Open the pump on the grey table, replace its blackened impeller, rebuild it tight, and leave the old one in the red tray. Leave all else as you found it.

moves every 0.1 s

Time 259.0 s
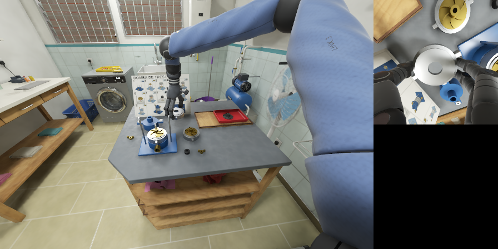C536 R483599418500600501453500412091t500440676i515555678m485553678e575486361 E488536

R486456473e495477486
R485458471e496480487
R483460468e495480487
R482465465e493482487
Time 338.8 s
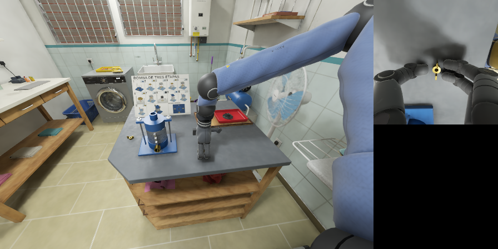C536 R520629362500600500504500400028t500474658i515525660m485524660e618498353 E488536

hold
R499499499
hold
Rt500503500i500496500m500496500
Rt500504500i500495500m500495500
Rt500504500i500495500m500495500
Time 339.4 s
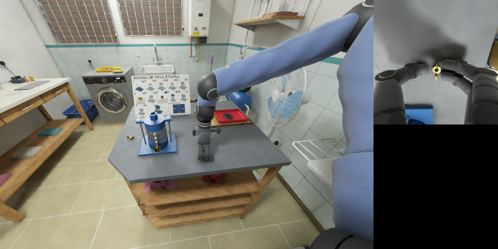C536 R520630362500600500504500400023t500476658i515522660m485522660e618498353 E488536

Rt500503500i500495500m500495500
Rt500503500i500495500m500495500
Rt500503500i500495500m500495500
Rt500504500i500495500m500495500
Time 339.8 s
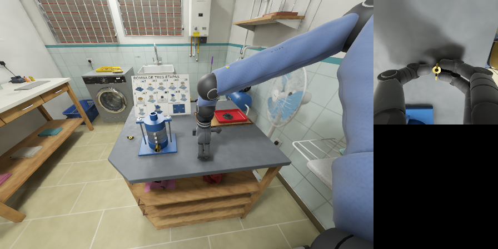C536 R520630362500600500504500400014t500480659i515516660m485516660e618498353 E488536

Rt500504500i500495500m500495500
Rt500504500i500495500m500495500
Rt500500499i500499500m500499500
Rt500501498i500499498m500499498
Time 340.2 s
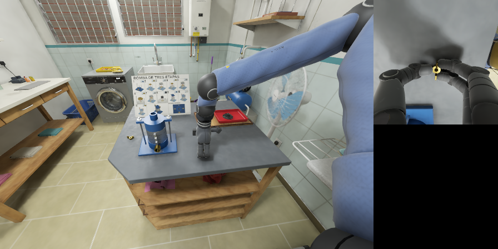C536 R520630362500600500504500400008t500482659i515513661m485512661e618498353 E488536

Rt500502498i500499498m500498498
Rt500504499i500497499
hold
Rt500503499
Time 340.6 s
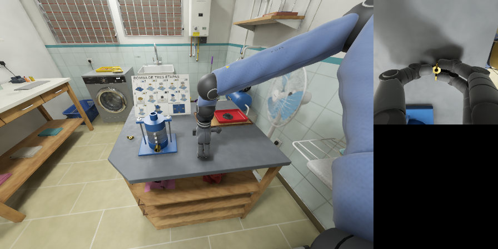C536 R520630362500600500504500400007t500483659i515513660m485512660e618498353 E488536

Rm500497499
hold
R499498499
R499494499
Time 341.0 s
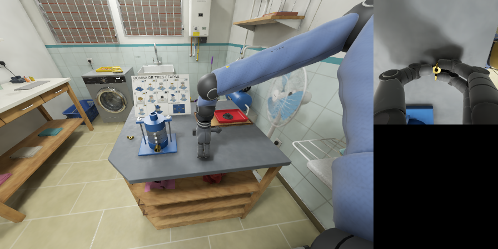C536 R520629362500600500504500400007t500483659i515513660m485512660e618498353 E488536

R499488499
R499478499
R497469500
R491461502e499480488
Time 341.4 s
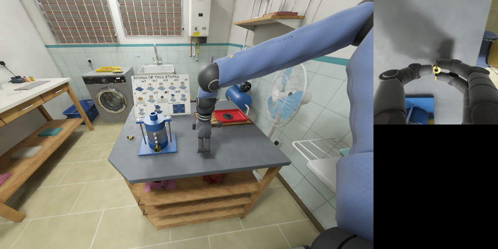C536 R519619363500600500504500400007t500483659i515513660m485512660e619494350 E488536

R484456504500499500500e492476489
R481453506e489475489
R481453507500499499500e488477490
R480454507500499499500e486478491
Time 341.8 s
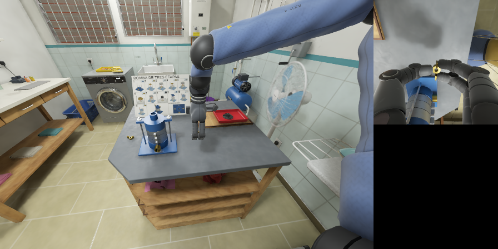C536 R512599366500600500506500400007t500483659i515512660m485512660e615482345 E488536

R477456508500499500500e483478492
R473459510500498500500
R469462511
R464465513500498500500
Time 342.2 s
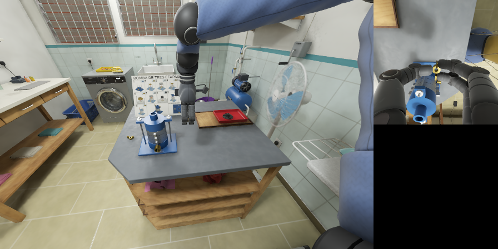C536 R499582371500600500508500400007t500483659i515512660m485512660e605473342 E488536

R462470514500498500500e464484501
R461479514500498500500e461488504
R461488514500498500500e462494508
R468502512500498500500
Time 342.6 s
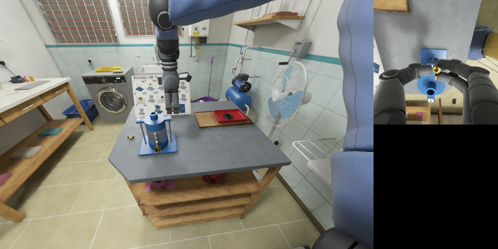C536 R483575378500600499511499401007t500482659i515512660m485512660e588467344 E488536

R477512508
R489513503
R496508500
R499503499
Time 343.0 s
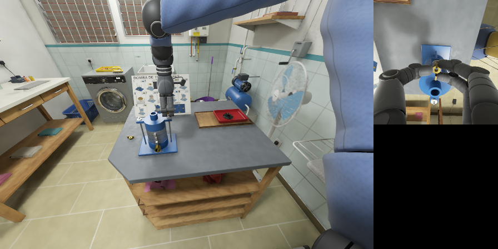C536 R479580380500600499511499401007t500483659i515512660m485512660e582469347 E488536

hold
R499499498
hold
hold
hold
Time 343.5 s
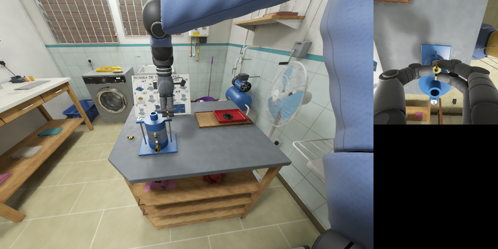C536 R479580379500600500512500401007t500483659i515512660m485512660e582469348 E488536

Ri500497498m500498500
hold
R499499499
hold
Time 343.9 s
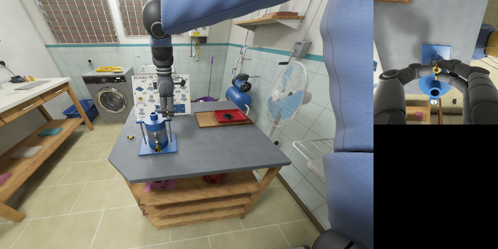C536 R479580380500600500512500401007t500482659i515512660m485512661e582469348 E488536

hold
R499502499501499500500
R499506499500498500500
R499507499
R499506499
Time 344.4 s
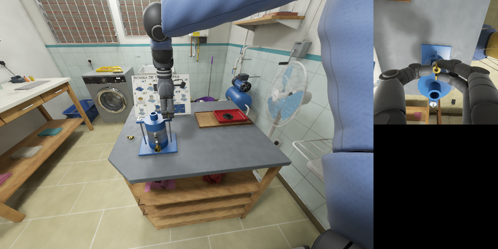C536 R479582380500600499513499401007t500482659i515512660m485512661e582471349 E488536

hold
R499500499
hold
hold
R499499499501501500500i500498499m500498499
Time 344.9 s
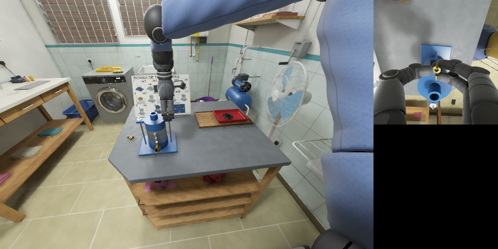C536 R479583380500600499513499401007t500483658i515513660m485513661e582471349 E488536

R499497499t500501500i500499500m500499500
R499494498t500499500i500501500m500501500
R499491496t500498500i500502500m500502500
R500488493t500496499i500503499m500503499
